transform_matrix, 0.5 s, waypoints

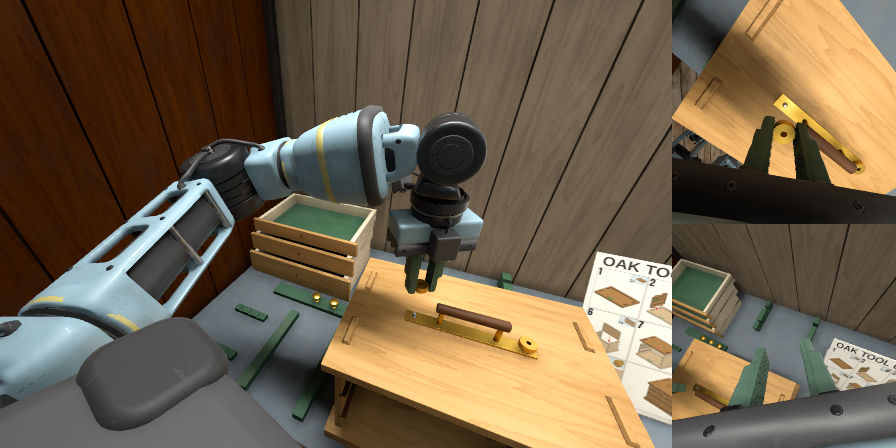R 662 -104 532, 46 51 -72, 74 -67 0, 34. L 439 132 312, 0 -1 -100, 70 -72 1, 22. Base. Head 37 31. Camera 118 54 600, 68 52 -51, 60 -80 0
right matrix: 0.482 0.745 0.462 0.662 0.539 -0.667 0.515 -0.104 0.691 0.001 -0.723 0.532; gripper: 0.034
left matrix: 0.717 0.697 0.003 0.439 0.697 -0.717 -0.007 0.132 -0.002 0.007 -1.000 0.312; gripper: 0.022
base: 0.000 0.000 0.000
head: 0.647 0.540

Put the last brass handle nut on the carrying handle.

right matrix: 0.481 0.745 0.462 0.662 0.539 -0.667 0.515 -0.103 0.692 0.002 -0.722 0.533
left matrix: 0.711 0.704 0.004 0.439 0.704 -0.711 -0.007 0.126 -0.002 0.007 -1.000 0.283; gripper: 0.000
head: 0.645 0.539
